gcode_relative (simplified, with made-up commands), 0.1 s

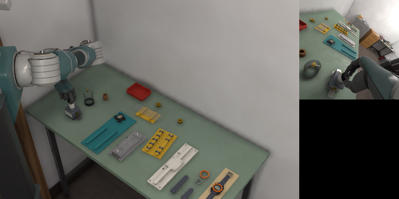R 449 -149 907, -1 0 -100, -79 -61 0, 16, tips 14 31 124, 24 62 126, 6 62 125, -10 43 57, -21 41 52. Base. Camera -1029 -466 2241, 73 -3 -68, -6 -100 -2

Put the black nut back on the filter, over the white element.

G91 G1 X0.6 Y-0.3 Z-1.1 A-0.6 B0.4 C0.0 S1.0
